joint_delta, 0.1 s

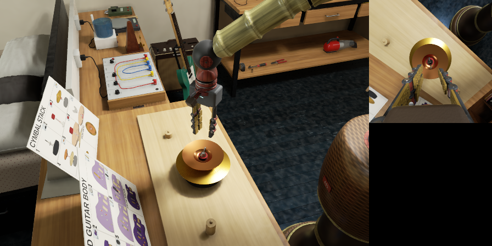R joints 9 18 30 80 0 52 116, 642 -100 240, 0 0 -100, -81 58 0, 40. Torso joints 300. Base. Camera 733 647 921, -2 -75 -66, -100 5 -2

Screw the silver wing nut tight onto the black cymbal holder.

R500499495497500514500500 B500500500
